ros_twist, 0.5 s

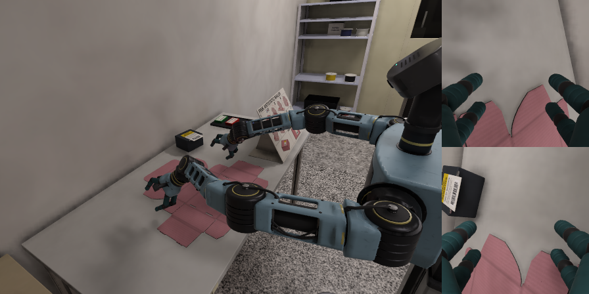R 763 -196 903, 67 -27 -70, -75 -21 -63, 83, tips 19 -50 131, 19 50 131, -19 50 131, -19 -50 131. L 767 233 900, 67 24 -70, 74 -24 63, 71, tips 19 44 131, 19 -43 131, -19 -43 131, -19 44 131. Base. Camera 124 676 1501, 52 -71 -48, -82 -57 -5

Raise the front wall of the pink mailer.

right_twist: {linear: {x: -0.059, y: 0.009, z: -0.050}, angular: {x: 0.00, y: 0.04, z: 0.02}}
right_gripper: {position: 0.083}
right_thumb: {thumb_x: 0.000, thumb_y: 0.000, thumb_z: 0.000}
right_index: {index_x: 0.000, index_y: 0.000, index_z: 0.000}
right_middle: {middle_x: 0.000, middle_y: 0.000, middle_z: 0.000}
right_ring: {ring_x: 0.000, ring_y: 0.000, ring_z: 0.000}
left_twist: {linear: {x: -0.068, y: 0.004, z: -0.050}, angular: {x: 0.00, y: 0.02, z: 0.04}}
left_gripper: {position: 0.071}
left_thumb: {thumb_x: 0.000, thumb_y: 0.000, thumb_z: 0.000}
left_index: {index_x: 0.000, index_y: 0.000, index_z: 0.000}
left_middle: {middle_x: 0.000, middle_y: 0.000, middle_z: 0.000}
left_ring: {ring_x: 0.000, ring_y: 0.000, ring_z: 0.000}
cmd_vel: {linear: {x: 0.000, y: 0.000}, angular: {z: 0.000}}
